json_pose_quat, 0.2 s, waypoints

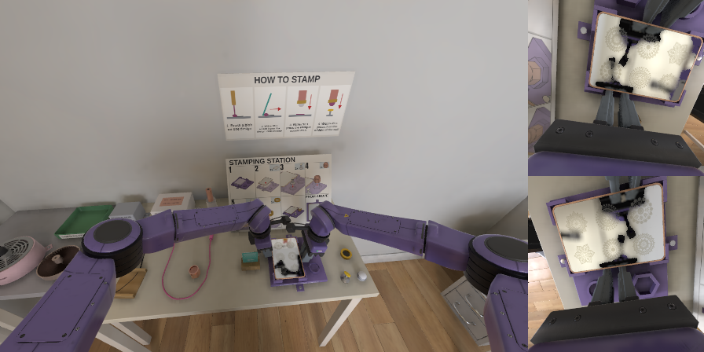R 509 -147 807, -3 19 -98, 100 9 -2, 14. L 530 -17 806, 1 -18 -98, -100 -10 1, 14. Base. Camera 136 -1 1464, 78 -1 -62, -1 -100 0
{"right": {"position": [0.509, -0.147, 0.807], "rotation": [0.076, -0.671, -0.735, -0.058], "gripper": 0.014}, "left": {"position": [0.530, -0.017, 0.806], "rotation": [0.063, 0.738, -0.669, 0.065], "gripper": 0.014}, "base": [0.000, 0.000, 0.000]}

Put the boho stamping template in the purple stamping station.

{"right": {"position": [0.508, -0.148, 0.808], "rotation": [0.079, -0.669, -0.736, -0.061]}, "left": {"position": [0.529, -0.017, 0.807], "rotation": [0.066, 0.737, -0.669, 0.067]}}
